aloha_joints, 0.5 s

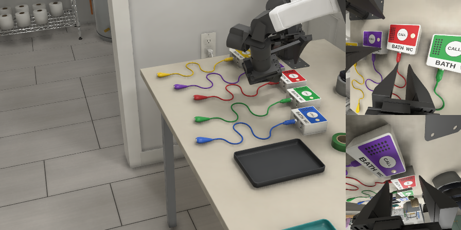R joints 45 -35 144 50 71 -37, 160 -156 58, 1 47 -88, -100 7 3, 75. L joints 50 31 87 55 61 45, 232 -74 59, -30 -40 -87, 5 90 -43, 24. Camera 880 1035 716, -23 -81 -53, -96 29 -3
[0.869, 0.546, 1.510, 0.962, 1.064, 0.780, 0.33, 0.793, -0.613, 2.512, 0.880, 1.241, -0.638, 1.00]

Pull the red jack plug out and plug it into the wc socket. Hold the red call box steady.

[0.880, 0.548, 1.522, 0.917, 1.043, 0.805, 0.33, 0.797, -0.634, 2.522, 0.875, 1.240, -0.657, 1.00]
